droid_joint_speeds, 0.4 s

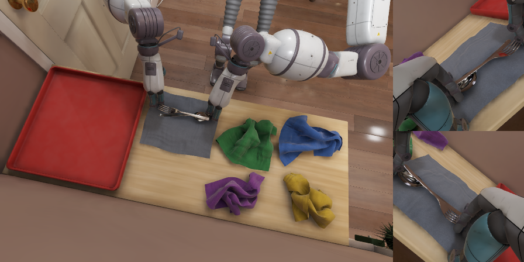R joints 41 61 -18 124 44 -71 35, 630 -342 24, -1 0 -100, 99 11 0, 34, tips 21 31 153, 30 85 155, 6 85 154. L joints 84 20 -71 113 26 -91 64, 646 -128 26, -1 0 -100, -97 25 1, 34, tips 21 -31 153, 30 -85 154, 6 -85 154. Torso joints 400. Base. Camera 980 -177 765, -29 -1 -96, -14 99 3

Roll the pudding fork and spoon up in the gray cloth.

[-0.01, 0.00, 0.00, -0.01, -0.01, 0.01, 0.00, 0.72, 0.000, 0.000, 0.000, 0.000, 0.000, 0.000, 0.000, 0.000, 0.000, -0.01, 0.00, -0.01, -0.01, -0.01, 0.01, 0.00, 0.72, 0.000, 0.000, 0.000, 0.000, 0.000, 0.000, 0.000, 0.000, 0.000, 0.000, 0.000, 0.000, 0.000]
